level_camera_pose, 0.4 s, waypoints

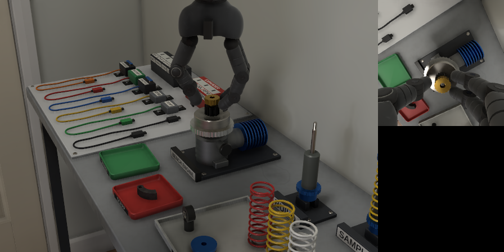R 36 391 909, 1 100 0, 99 -1 -13, 31, tips 0 -27 177, 15 26 178, -15 26 178. Camera 529, 0 45 90, 100 1 0
R509598477501600500599499487031t500500500i500500500m500500500

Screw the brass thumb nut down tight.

R509598477500600501600500509031
